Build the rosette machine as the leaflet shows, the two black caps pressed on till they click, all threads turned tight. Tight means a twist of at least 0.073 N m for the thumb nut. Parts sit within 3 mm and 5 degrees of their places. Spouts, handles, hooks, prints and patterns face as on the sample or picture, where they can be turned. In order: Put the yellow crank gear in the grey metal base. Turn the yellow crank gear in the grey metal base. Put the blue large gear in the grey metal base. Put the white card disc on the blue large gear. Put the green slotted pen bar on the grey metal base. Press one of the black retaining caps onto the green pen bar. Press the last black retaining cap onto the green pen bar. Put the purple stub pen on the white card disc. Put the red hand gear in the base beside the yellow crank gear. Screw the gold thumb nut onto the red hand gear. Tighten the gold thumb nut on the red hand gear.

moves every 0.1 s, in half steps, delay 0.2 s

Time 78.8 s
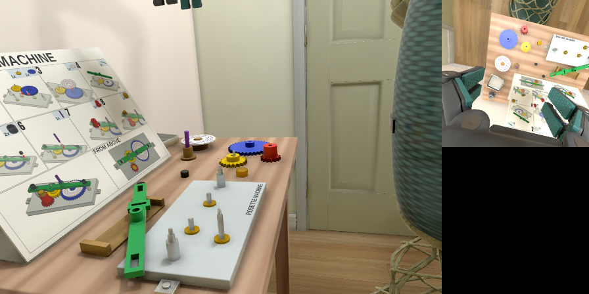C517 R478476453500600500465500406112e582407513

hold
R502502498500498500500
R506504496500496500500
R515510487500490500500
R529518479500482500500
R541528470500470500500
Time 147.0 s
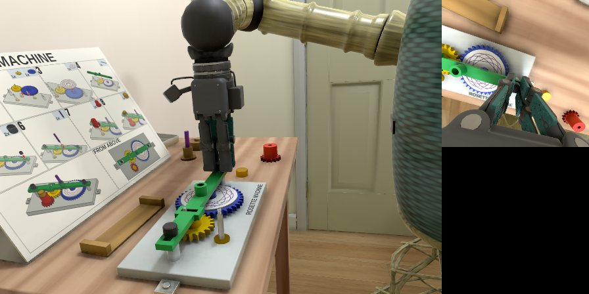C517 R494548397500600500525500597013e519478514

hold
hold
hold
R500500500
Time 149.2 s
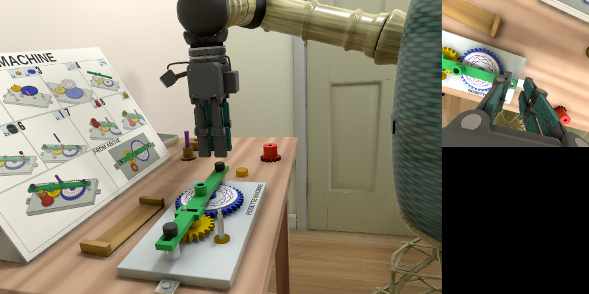C517 R492541403500600500525500597026e523476519

R467490608e553512572
R467492606e553512568
R470494599e551512560
R474496589e544510548
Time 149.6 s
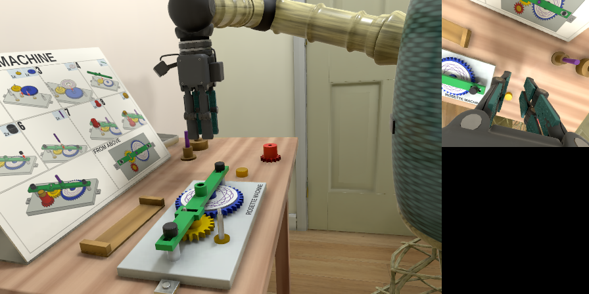C517 R485539425500600500525500597029e534478535

R477498575e536510538
R482502555e525510527
R488506539e517508517
R493508522e508504508
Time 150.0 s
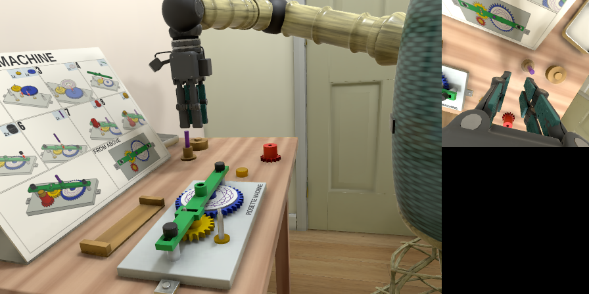C517 R479538445500600499525501597029e544481547

R496506510e502504502
R498504502
hold
hold
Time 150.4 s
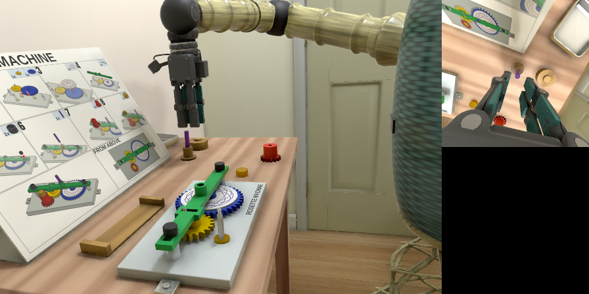C517 R478539451500600500525500597029e546483550

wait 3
R500504498
R500510498
R500520500
R500528500
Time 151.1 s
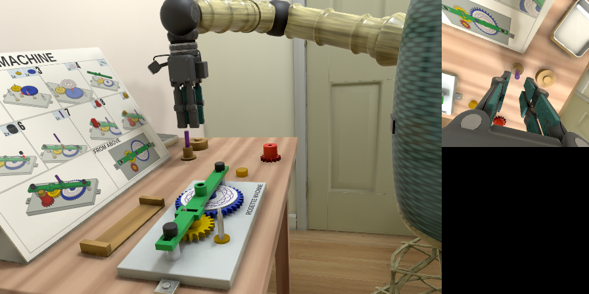C517 R477540451500600500525500597029e546483550

R500530500
R502526498e496518502
R502518498
R500512500
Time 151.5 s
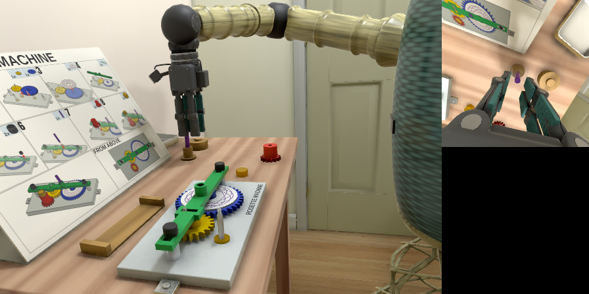C517 R477545451500600500525500597029e546485550

hold
hold
R500498500500502500480
hold
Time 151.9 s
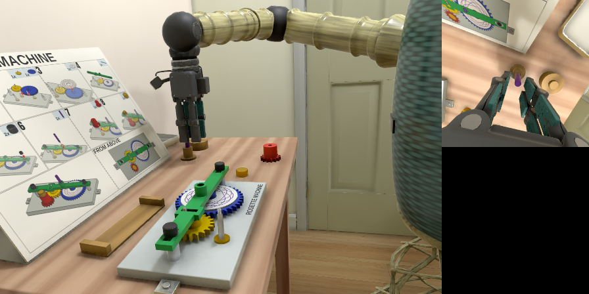C517 R477548451500600500525500597029e545487550

R500500498
hold
hold
R500500500500500500497
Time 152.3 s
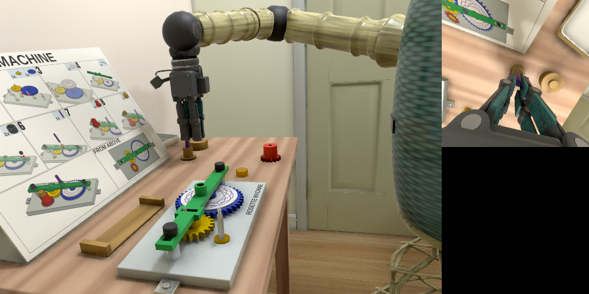C517 R477548451500600500526500597011e545487550

hold
hold
R500494500
R500486500
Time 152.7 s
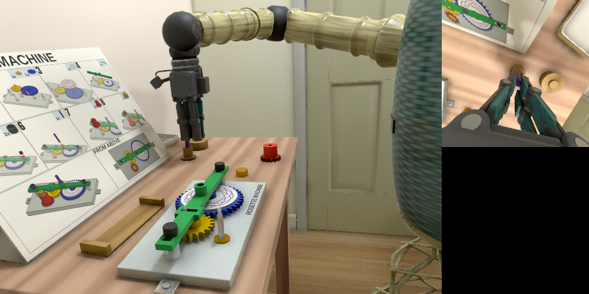C517 R477548451500600500526500597010e545487550

R500474498
R502464496e500484494
R503458482e493482488
R506458464e483478477
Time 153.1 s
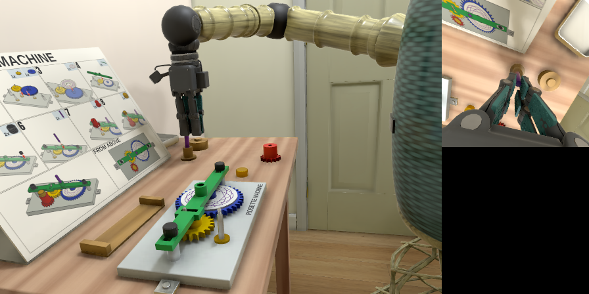C517 R477544451500600500526500597010e546485550

R509466436500500498500e468474461
R514474413e454474444
R515480395e447476436
R519482387500500498500e443476426
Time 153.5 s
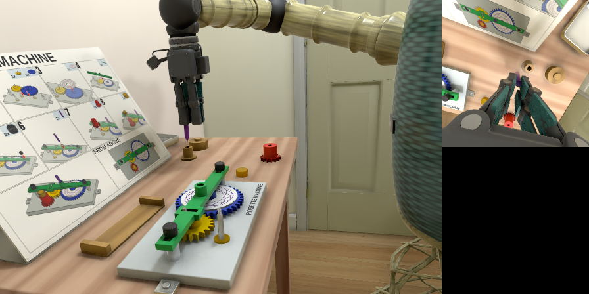C517 R479536441501600500526500597010e542480545

R519486383e442478418
R519490381e444480414
R519492381498498498500e448482412
R519490383e450486410
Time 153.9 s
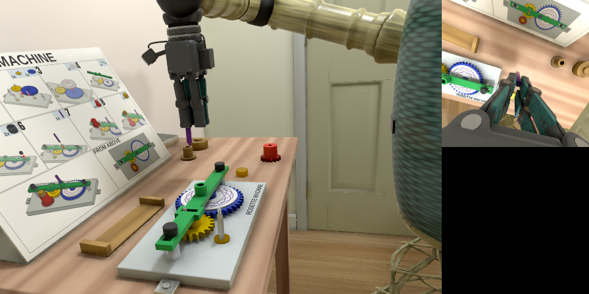C517 R483532416502600500526499597010e530475529

R519492387498500498500e456486410
R517496391e462484410
R516498403e466494417
R514500417498500498500
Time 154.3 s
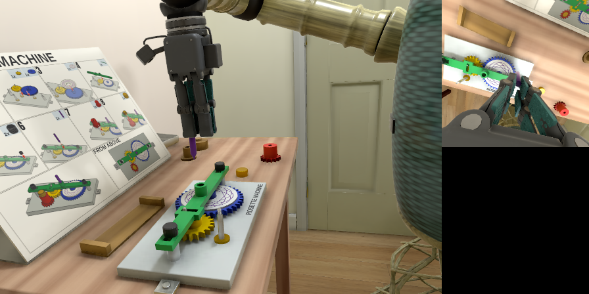C517 R487530390503600500525499597010e519471508

R509504438
R506504456
R505506476
R504506490
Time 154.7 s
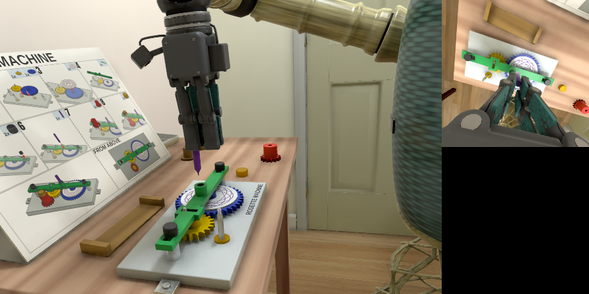C517 R490531373504600500525499597010e513469492

hold
hold
hold
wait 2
R500500498
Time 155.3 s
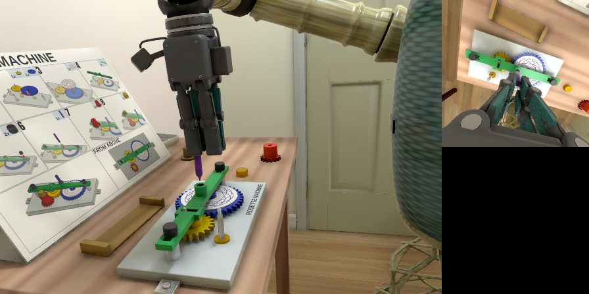C517 R490532371504600499525500597010e512469489

hold
R500500500
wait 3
R502502500
R502506500502500502500
R500508500e498504498
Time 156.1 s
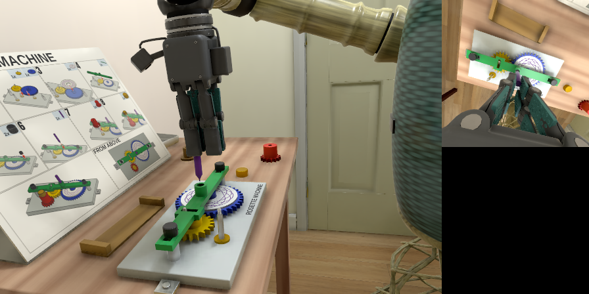C517 R490532371504600499525500597010e512469489

R500510500e496510500
R500512500
R500510500
R502510500
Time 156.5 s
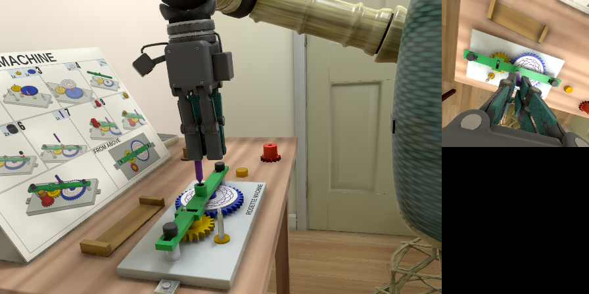C517 R490534371503600500525499597010e511470489

R500512500
R500512500
R500510500
R500510500
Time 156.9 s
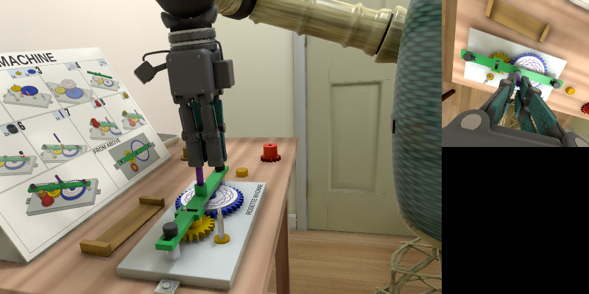C517 R490536371503600500525499597010e511471489

R500510500
R500510500
R502510500e496512502
R502510498
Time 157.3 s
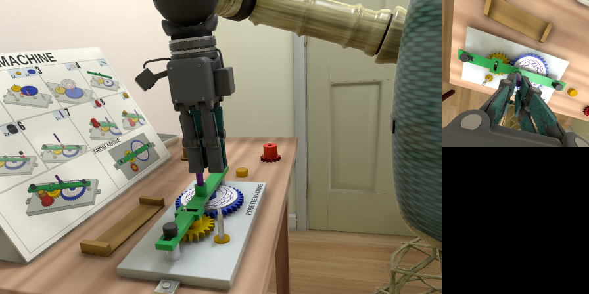C517 R490539371503600500525499597010e511471489

R500512500
R500512500
R500508500
R500504500
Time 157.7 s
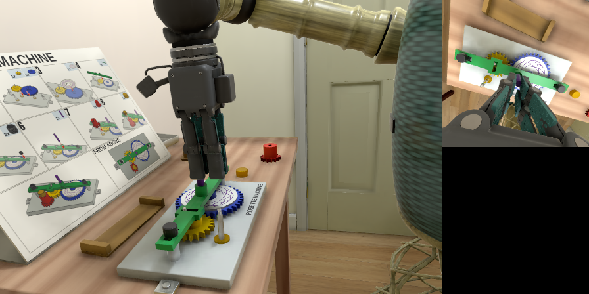C517 R490541371503600500525499597010e510473489

hold
hold
hold
R500500500500500500514
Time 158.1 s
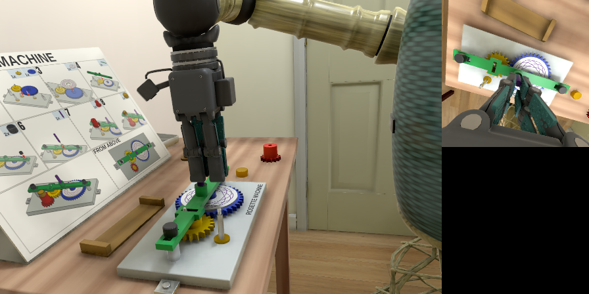C517 R490542371503600500525499597010e510474489

hold
hold
hold
hold
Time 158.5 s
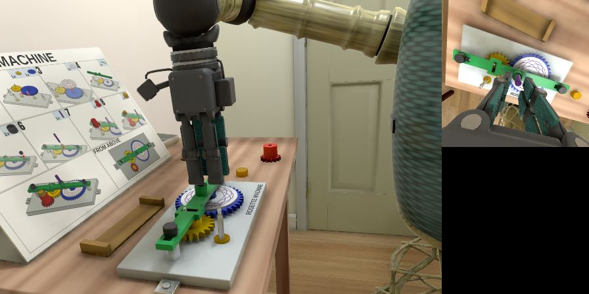C517 R490542371503600500525499597024e510474489

hold
hold
hold
R500492498
R500484498
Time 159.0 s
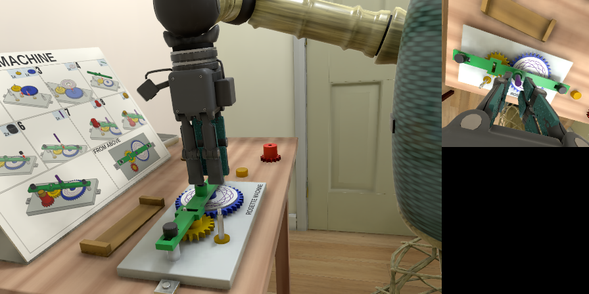C517 R490542371503600500525499597024e510474489

R500468500
R502456506e508484508
R513452529e517482531
R526458557e526482557
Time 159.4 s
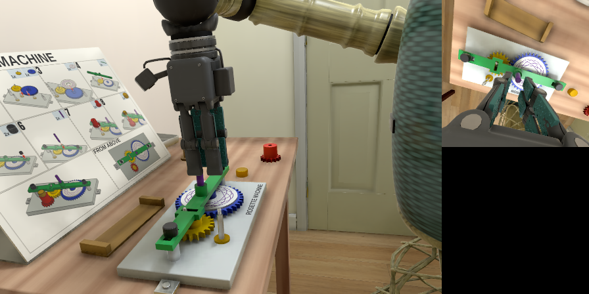C517 R490537371503600500525499597024e511471489

R540474582500500502500e536486583
R546496600500500502524e544496600
R551514610e551506608
R553522614e555514610
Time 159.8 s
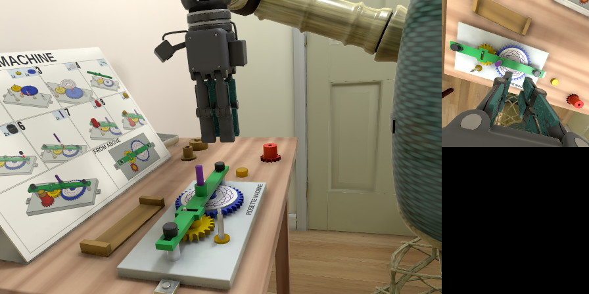C517 R497530385502600500525500597024e516468500

R553526612502500500500e559520608
R553530610e565524605
R551532608e570526601
R549534604502500500500e574528597
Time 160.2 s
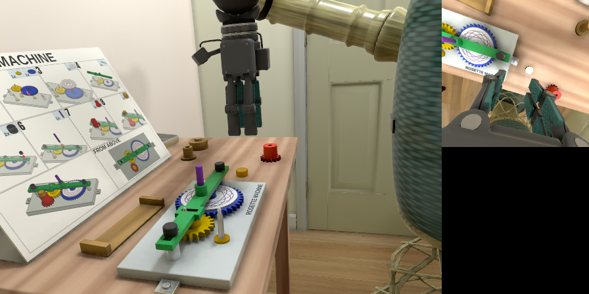C517 R509535410501600500525500597048e528470525

R544536594e572530585
R537536578e563530571
R526534557e546526550
R518530537e532520535
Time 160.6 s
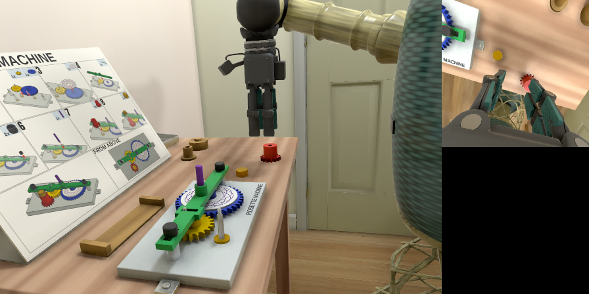C517 R519542432500600500525500597048e545477546

R511522518e515514519
R504512506
R500506500
R500502500500500502500
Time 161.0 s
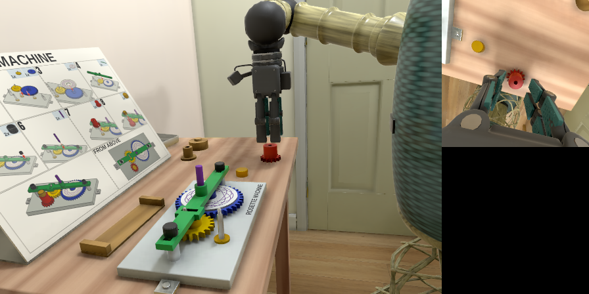C517 R522548439501600500525500597048e552482554

R500500500
R500500500500500500500
hold
hold
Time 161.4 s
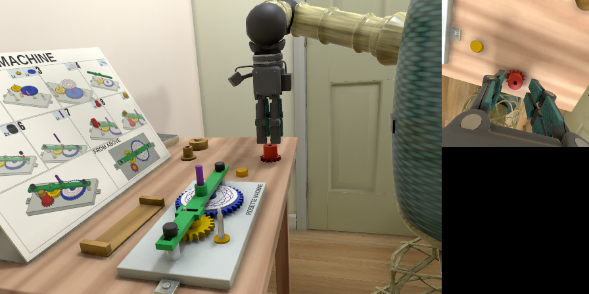C517 R522549439500600500525500597048e553482555

hold
R500502498
R500508498
R500516500
R500522500
R500524500
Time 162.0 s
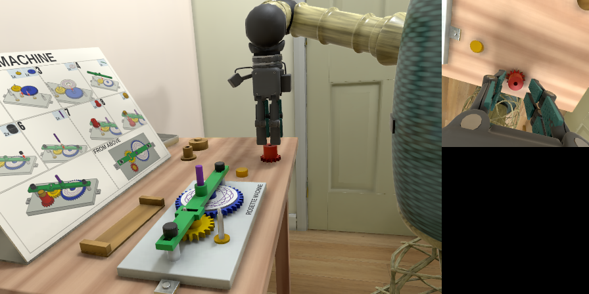C517 R522549439500600500525500597048e552482554

R500522498
R500516498e494518500
R500508500e498512502
R500504500
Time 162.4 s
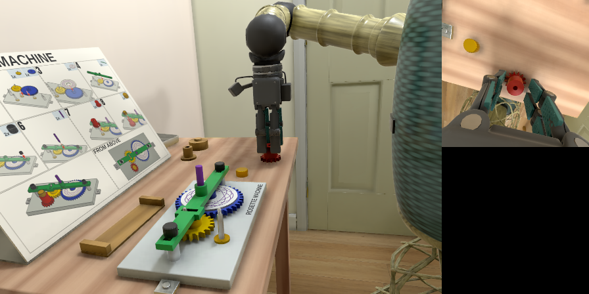C517 R522555439500600500525500597048e551484554

hold
hold
R500500500500500500477
hold
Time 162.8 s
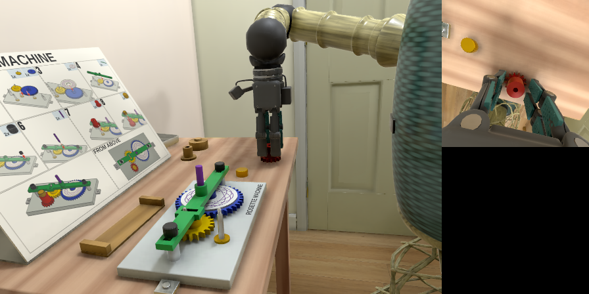C517 R522556439500600500525500597048e551486554

hold
hold
hold
hold
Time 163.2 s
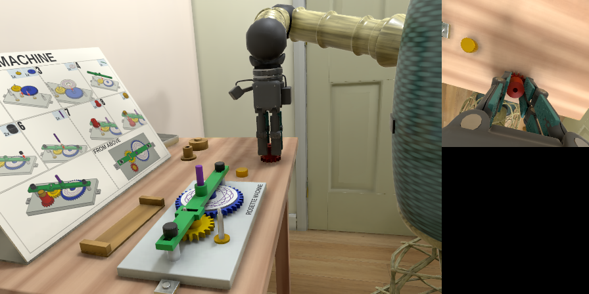C517 R522556439500600500525500597028e551486554

R500494500500500500497
R498484498
R495470488
R493458472e481474477
R484456445e456470454
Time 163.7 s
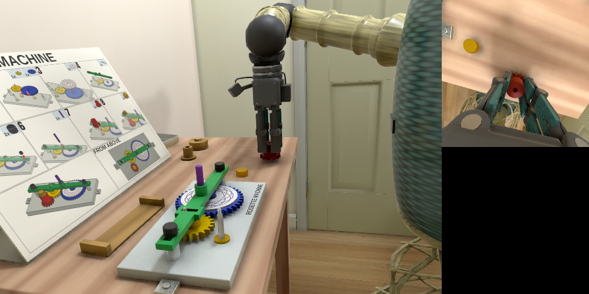C517 R522554438500600500525500597028e551485554

R473460421500502500500e437464431
R468466403e426466415
R465472393e422472403
R465480389500502500500e424478397
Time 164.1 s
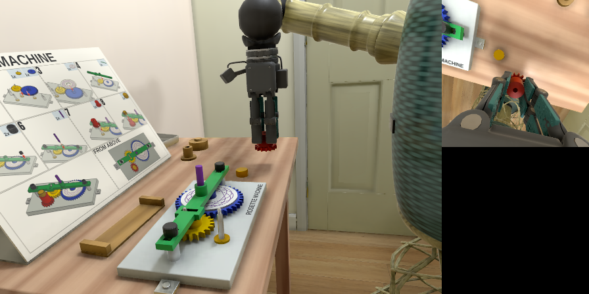C517 R517544425500600500526500597028e542478545

R463484387e429482395
R465488387e437484395
R465490389498502500500e445486394
R463492390e451490394
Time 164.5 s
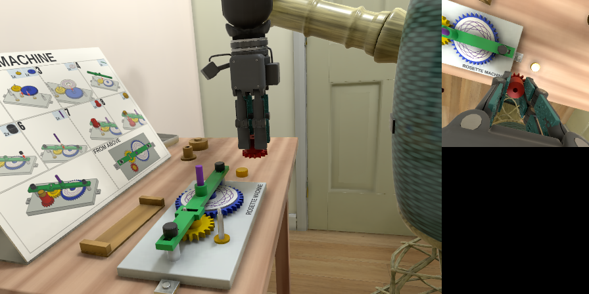C517 R510540400500600501527499596028e526472522

R463492388e455494392
R465494391500502502500e461498394
R466496397e468500399
R468498409e476500413
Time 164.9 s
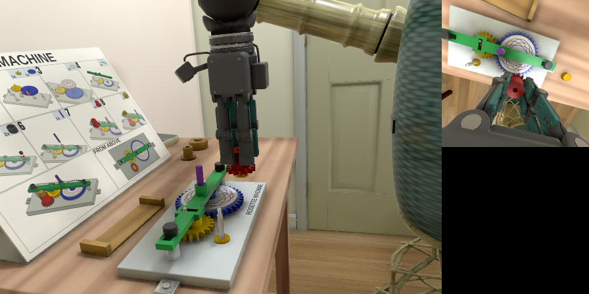C517 R502538376501600501528499596028e514470497

R475500423e483502427
R479502441e488504444
R484504459e490508462
R491506476e495506480
